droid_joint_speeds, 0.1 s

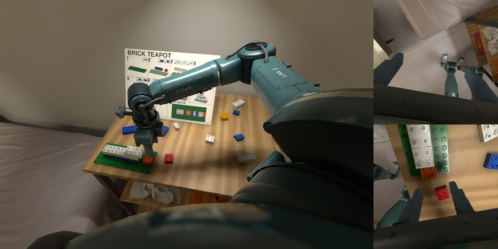R joints 83 44 -99 109 -100 78 22, 423 -167 90, 1 0 -100, 70 -71 0, 48. L joints 119 64 -107 96 103 -98 31, 452 362 297, 0 0 -100, 0 -100 0, 110. Torso joints 396. Base. Head -39 46. Camera 92 -51 545, 54 -44 -72, -63 -78 0

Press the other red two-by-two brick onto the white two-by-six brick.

[-0.18, 0.40, -0.14, 0.27, -0.28, -0.24, -0.32, 0.57, 0.00, 0.00, 0.00, -0.01, 0.00, 0.00, 0.00, 0.00, 0.000, 0.000, 0.000, 0.00, 0.00, 0.00]
